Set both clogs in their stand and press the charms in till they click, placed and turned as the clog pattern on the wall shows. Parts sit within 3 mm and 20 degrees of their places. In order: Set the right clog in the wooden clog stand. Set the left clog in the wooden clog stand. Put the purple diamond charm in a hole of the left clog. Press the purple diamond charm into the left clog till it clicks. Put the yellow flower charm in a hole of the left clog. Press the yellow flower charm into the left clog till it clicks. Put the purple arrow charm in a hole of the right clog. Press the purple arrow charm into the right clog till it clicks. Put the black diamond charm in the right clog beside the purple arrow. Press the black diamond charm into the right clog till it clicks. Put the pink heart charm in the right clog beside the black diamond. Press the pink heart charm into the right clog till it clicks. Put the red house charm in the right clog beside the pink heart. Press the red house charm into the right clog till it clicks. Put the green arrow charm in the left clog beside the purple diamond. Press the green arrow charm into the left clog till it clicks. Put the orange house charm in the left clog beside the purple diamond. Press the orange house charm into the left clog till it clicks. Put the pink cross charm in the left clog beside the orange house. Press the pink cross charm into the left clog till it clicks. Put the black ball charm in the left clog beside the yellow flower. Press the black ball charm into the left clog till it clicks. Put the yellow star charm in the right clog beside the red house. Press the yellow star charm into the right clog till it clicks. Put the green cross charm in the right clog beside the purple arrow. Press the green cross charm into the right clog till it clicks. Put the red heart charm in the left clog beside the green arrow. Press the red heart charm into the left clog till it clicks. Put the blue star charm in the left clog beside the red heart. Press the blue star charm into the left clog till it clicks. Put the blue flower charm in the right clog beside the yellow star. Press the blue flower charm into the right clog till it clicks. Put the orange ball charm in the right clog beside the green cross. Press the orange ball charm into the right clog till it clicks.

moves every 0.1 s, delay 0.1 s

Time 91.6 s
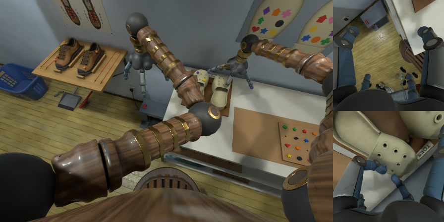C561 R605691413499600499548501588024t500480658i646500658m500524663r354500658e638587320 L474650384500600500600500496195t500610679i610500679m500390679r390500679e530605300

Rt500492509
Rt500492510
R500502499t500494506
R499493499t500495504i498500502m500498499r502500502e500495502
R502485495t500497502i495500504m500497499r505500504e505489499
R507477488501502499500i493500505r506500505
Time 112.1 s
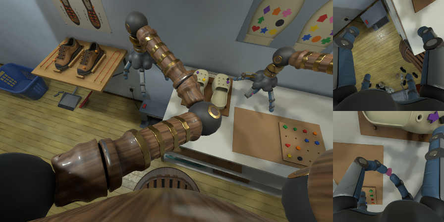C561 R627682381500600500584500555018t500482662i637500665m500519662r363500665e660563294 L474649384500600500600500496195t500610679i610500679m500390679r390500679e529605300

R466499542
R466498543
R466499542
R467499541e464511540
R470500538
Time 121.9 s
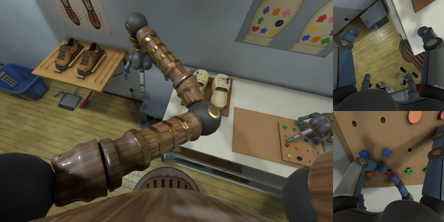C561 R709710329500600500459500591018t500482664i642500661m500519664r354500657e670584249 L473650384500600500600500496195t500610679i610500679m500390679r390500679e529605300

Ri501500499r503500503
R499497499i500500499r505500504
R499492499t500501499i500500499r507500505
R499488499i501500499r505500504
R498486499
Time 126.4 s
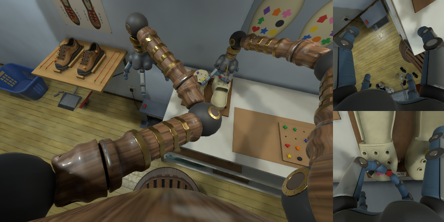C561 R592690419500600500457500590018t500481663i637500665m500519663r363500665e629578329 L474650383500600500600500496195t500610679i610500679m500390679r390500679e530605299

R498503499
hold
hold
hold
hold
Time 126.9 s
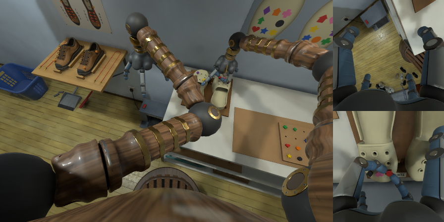C561 R592692419500600500457500590018t500481663i637500665m500519663r363500665e628580330 L474650383500600500600500496195t500610679i610500679m500390679r390500679e530605299

hold
R499499498
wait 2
Rt500501500i502500498
Rt500501500i501500499m500499500
Rt500499500i501500500m500501500
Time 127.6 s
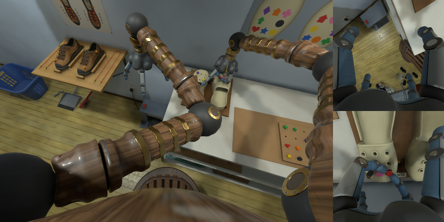C561 R592692419500600500457500590018t500481663i636500666m500519663r363500665e628580329 L474650383500600500600500496195t500610679i610500679m500390679r390500679e530605299

Rt500498500
Rt500497500m500502500
Rt500497500i501500500m500503500
Ri501500500
Ri501500500r499500500
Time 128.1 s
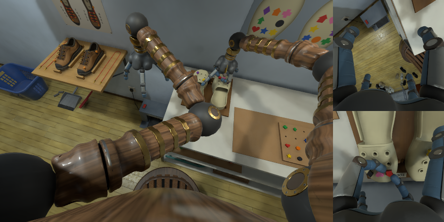C561 R592692419500600500457500590024t500478663i638500665m500522663r363500665e628580329 L474650383500600500600500496195t500610679i610500679m500390679r390500679e530605299

R499498499t500499500i504500497r496500497
R499493499i506500495r494500495
R500489498i506500495r495500495
R502491493i505500496r495500496e503493499
R504495489i503500497e506495496
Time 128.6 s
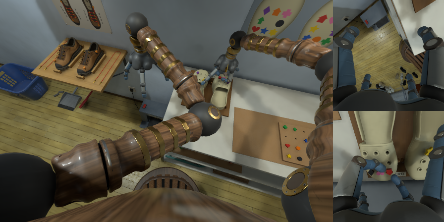C561 R592689419500600500457500590027t500477663i643500660m500523663r361500663e629578329 L474650383500600500600500496195t500610679i610500679m500390679r390500679e530605299

R504498489r495500496
R503500492i503500497r495500496
R501504496
R499507499
R498508501r498500498
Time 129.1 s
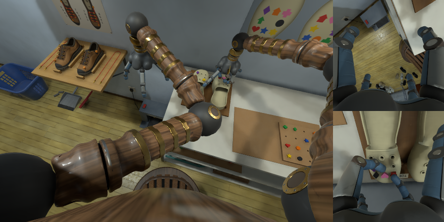C561 R594690415500600500457500590026t500477663i643500660m500523662r356500659e632576327 L474649383500600500600500496195t500610679i610500679m500390679r390500679e530605299

R498510500
R498510499
R499509498m500505506
Rm500507508
Rm500508510
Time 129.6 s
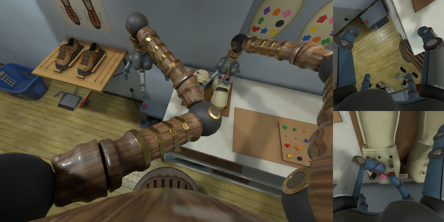C561 R594692417500600501457499590021t500477663i643500660m500518657r356500659e632579328 L474649384500600500600500496195t500610679i610500679m500390679r390500679e530605300

R500507497m500509511
Rm501510512
R500506497m501512512
R500498497m501513513
R501489496m500515513e498493504
R505481493499496499500m500514511
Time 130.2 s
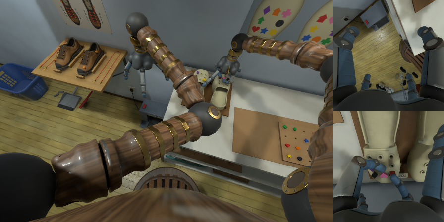C561 R594690416500600501457499590024t500477663i643500660m501521663r356500659e632578327 L474649384500600500600500496195t500610679i610500679m500390679r390500679e530605300

R512476487499492499500m499511506
R525479477499488500500m500497496
R535488469499486500500m500492493e528492473
R541495466500485500500m500491493e529495470
R540499466500484500500e527497469
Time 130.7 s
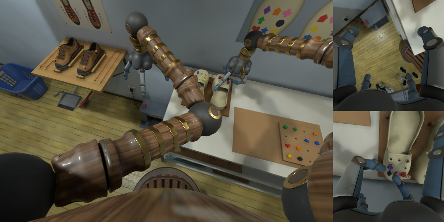C561 R607681405501600500440500580030t500477663i643500660m500527666r356500659e643570318 L474649383500600500600500496195t500610679i610500679m500390679r390500679e530605299

R540501466499484500500m500497498e524496469
R540501466499484500500e522497469
R540502466499484500500e521498467
R540503465499485500500e519501468
R541503466500485500500e518502467
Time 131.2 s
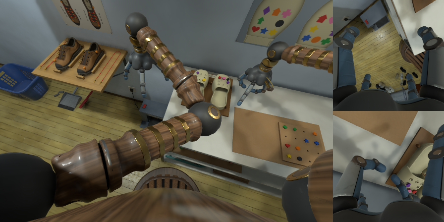C561 R629683387500600500418500558027t500477663i643500660m500523663r356500659e657567299 L474650384500600500600500496195t500610679i610500679m500390679r390500679e529605299

R540505466500484500500e516502467
R540506466500484500500e514503468
R539507466500485500500e512502469
R539510466499485500500
R539509467500484499500
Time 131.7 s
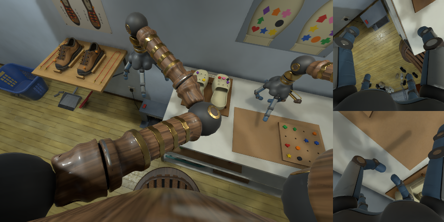C561 R651687369500600500405500531027t500477663i643500660m500523663r356500659e666567279 L474650384500600500600500496195t500610679i610500679m500390679r390500679e529605300

R539511467500484499500
R539511466500485500500e506506475
R539512466500485500500
R540511467500484499500
R539512467500484499500
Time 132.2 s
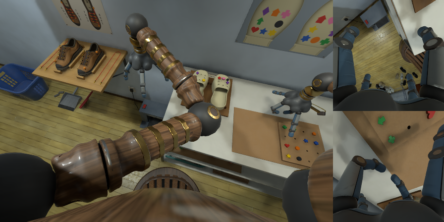C561 R673695351500600500400500501026t500477663i644500660m500523663r356500659e670570262 L474650384500600500600500496195t500610679i610500679m500390679r390500679e529605300

R538511467500485499500e502509478
R536512468500485499500e502509483
R534513471500485499500e501512487
R524513479500487500500e499514490
R514511488500490500500e498511497
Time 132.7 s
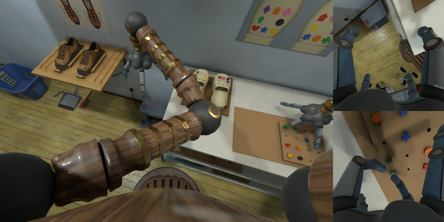C561 R693700335500600500404500472026t500477663i644500660m500523663r356500659e672573250 L473649384500600500600500496195t500610679i610500679m500390679r390500679e529605300

R505507494500494499500
hold
hold
hold
R499504499
